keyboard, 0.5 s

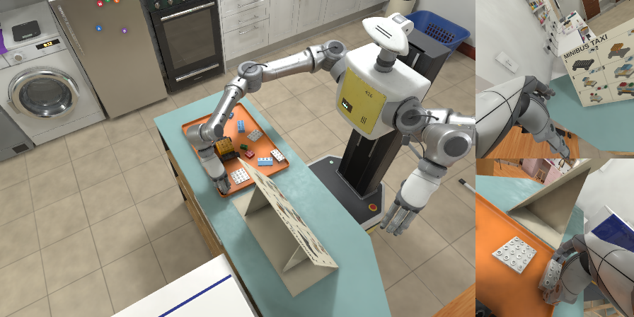R -119 1062 691, 0 100 0, 50 0 -87, 61, tips 12 10 134, 26 88 135, 7 88 135, -11 43 71. L 408 799 410, 0 100 0, 60 0 80, 104, tips 9 10 133, 25 -112 135, 6 -113 135, -11 -113 131. Base. Camera 1089, -4 79 61, 100 5 0

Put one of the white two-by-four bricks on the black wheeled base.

R> d9 r28 w37 e27 x19 thumb 3 42 -12 index -2 -21 -4 middle -1 -20 -6 ring 0 1 -5 L> w1
